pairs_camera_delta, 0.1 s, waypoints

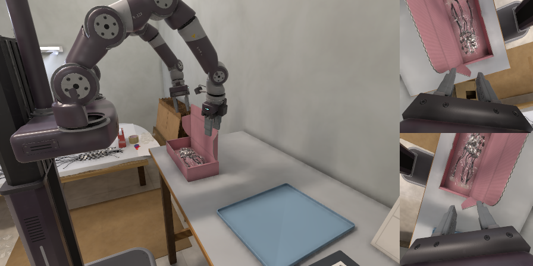R 49 -15 878, -4 83 56, 59 -43 69, 48. L -91 -123 1193, 15 98 12, -98 13 16, 48. Base. Camera 503, -3 -94 -34

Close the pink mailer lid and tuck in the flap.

R: position x=+64 y=+2 z=-1 rotation rx=-2.8 ry=+24.7 rz=+18.1 | L: position x=+42 y=-15 z=+46 rotation rx=-4.4 ry=-30.4 rz=-1.8 | base forward=+0 left=+1 turn_left=+0.0
